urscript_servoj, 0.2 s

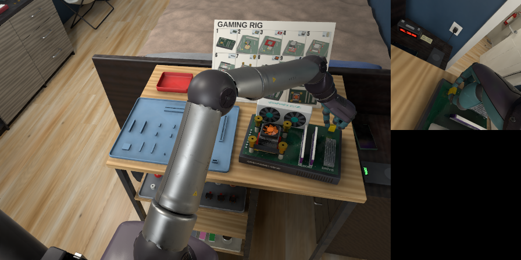R joints 10 47 -26 64 -16 56 73, 609 -345 82, 3 2 -100, -2 -100 -2, 8, tips 15 30 124, 16 60 126, 7 45 63, -10 43 56, -22 42 51. Torso joints 561. Base. Camera -109 -193 774, 62 28 -73, 33 -94 -8
servoj([0.1765, 0.8241, -0.4552, 1.1125, -0.2751, 0.9755, 1.2803])
rq_move(235)
set_thumb([0.015, 0.030, 0.124])
set_index([0.016, 0.060, 0.126])
set_middle([0.007, 0.045, 0.063])
set_ring([-0.010, 0.043, 0.056])
set_little([-0.022, 0.042, 0.051])
set_torso([0.561])
set_base([0.000, 0.000, 0.0000])

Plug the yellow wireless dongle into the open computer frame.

servoj([0.1776, 0.8234, -0.4544, 1.1106, -0.2742, 0.9781, 1.2784])
rq_move(219)
set_thumb([0.015, 0.024, 0.124])
set_index([0.015, 0.066, 0.125])
set_middle([0.007, 0.045, 0.064])
set_ring([-0.010, 0.042, 0.057])
set_little([-0.021, 0.041, 0.052])
